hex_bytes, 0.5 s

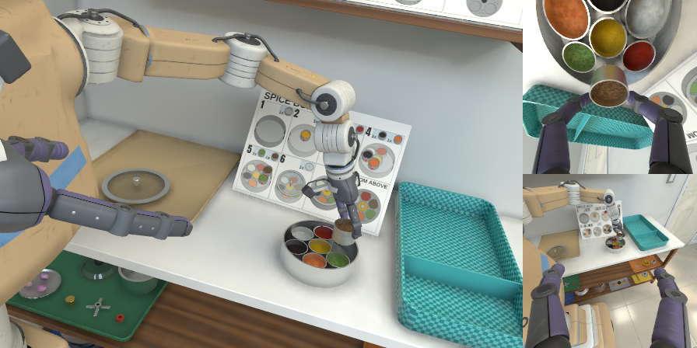R -105 202 306, 44 47 76, 84 8 -54, 126, tips 0 -74 146, 0 74 147. L 266 556 778, 35 94 7, -21 1 98, 46, tips 0 31 146, 0 -31 146. Base. Camera 659, 6 50 87, 99 -12 0

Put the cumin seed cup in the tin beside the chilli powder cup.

7FF80680080080080000080080080080080080080D8028A47F1874805C1B800800800800800800800800800
